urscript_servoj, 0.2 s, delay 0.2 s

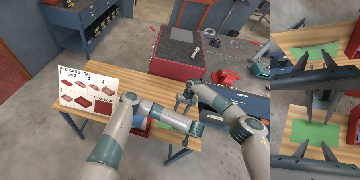R joints 82 6 -98 47 -80 91 -142, 695 -67 857, -29 -1 -96, -4 100 0, 60. L joints 75 7 -96 102 50 -89 99, 589 -73 856, 41 1 -91, -3 100 0, 60. Torso joints 727. Base. Camera 167 178 1650, 62 12 -78, 29 -95 8
servoj([1.4286, 0.1133, -1.7052, 0.8212, -1.3941, 1.5925, -2.4832]) # right
rq_move(136) # right
servoj([1.3127, 0.1243, -1.6767, 1.7811, 0.8688, -1.5595, 1.7333]) # left
rq_move(135) # left
set_torso([0.727])
set_base([0.000, 0.000, 0.0000])

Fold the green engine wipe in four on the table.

servoj([1.3942, 0.0699, -1.7091, 0.7088, -1.3941, 1.6006, -2.5785]) # right
servoj([1.2780, 0.1072, -1.6963, 1.7101, 0.8364, -1.5163, 1.7437]) # left
set_base([0.000, 0.000, 0.0001])
